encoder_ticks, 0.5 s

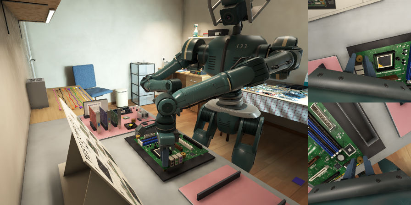R joints 40 42 -62 125 -124 102 111, 328 -151 57, 0 0 -100, -66 -75 0, 24. L joints 86 -7 -118 38 -70 70 0, 574 -6 57, 0 0 -100, -68 -73 0, 24. Torso joints 419. Base. Camera 1000 319 443, -71 -63 -31, -66 75 1
2499,2526,1348,3472,635,3207,3312,24,3023,1967,703,2483,1250,2845,2046,24,419,0,0,2048

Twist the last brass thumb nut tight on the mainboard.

2643,2556,1307,3499,766,3214,3291,27,3115,2014,721,2600,1267,2880,2125,27,417,0,0,2048
